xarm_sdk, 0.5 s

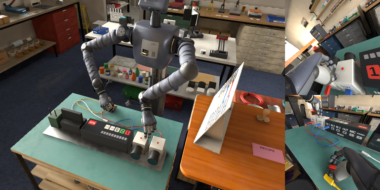R 373 -147 19, -26 49 -84, 88 48 0, 22, tips 15 28 124, 24 65 125, 6 65 125, -10 40 66, -21 39 60. L 565 208 120, 28 21 -94, -74 -57 -35, 15, tips 15 -32 124, 24 -62 125, 6 -62 125, -10 -40 66, -21 -40 60. Base. Camera 1264 497 979, -72 -34 -60, -45 89 4
right.set_servo_cartesian([372.6, -147.5, 19.1, 179.7, -33.4, 118.5])
right.set_gripper_position(195)
right.move_thumb(15.3, 28.2, 124.2)
right.move_index(24.0, 65.3, 125.2)
right.move_middle(6.2, 65.2, 125.2)
right.move_ring(-9.9, 40.1, 66.1)
right.move_little(-21.5, 38.7, 59.9)
left.set_servo_cartesian([564.8, 207.7, 119.7, -159.7, -0.4, -52.4])
left.set_gripper_position(131)
left.move_thumb(14.7, -32.3, 124.0)
left.move_index(23.6, -61.9, 125.5)
left.move_middle(6.0, -62.2, 125.3)
left.move_ring(-9.7, -40.2, 65.8)
left.move_little(-21.1, -39.5, 59.7)
base.move(0.0, 0.0, 0.0)

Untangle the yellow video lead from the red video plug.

right.set_servo_cartesian([374.5, -147.5, 18.1, 180.0, -33.4, 118.4])
right.set_gripper_position(101)
right.move_thumb(14.6, 35.1, 123.9)
right.move_index(24.0, 60.3, 125.2)
right.move_middle(6.2, 60.2, 125.2)
right.move_ring(-9.9, 40.1, 66.0)
right.move_little(-21.3, 38.7, 60.0)
left.set_servo_cartesian([564.4, 209.0, 108.7, -160.0, 0.0, -52.4])
left.set_gripper_position(296)
left.move_thumb(15.6, -13.8, 126.7)
left.move_index(23.6, -62.0, 125.5)
left.move_middle(6.4, -61.9, 125.2)
left.move_ring(-9.7, -40.0, 65.3)
left.move_little(-20.9, -39.5, 59.9)
